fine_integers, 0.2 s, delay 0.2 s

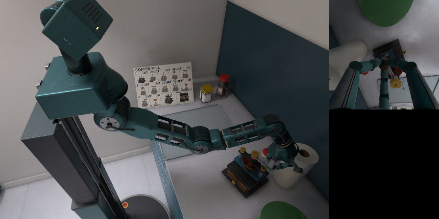R 689 -147 228, 1 0 -100, -84 54 -1, 16, tips 0 -17 152, 14 8 152, -15 8 153. Base. Camera 180 -501 991, 11 72 -68, 98 -19 -4
68870,-14710,22796,-15086,27500,-102,1649,0,-1672,15168,1382,798,15218,-1467,847,15256,0,0,0

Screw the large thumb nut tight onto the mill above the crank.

68065,-14993,22880,-15122,27566,-72,893,0,74,14166,-944,-517,13660,1029,-551,13554,-9,0,-5
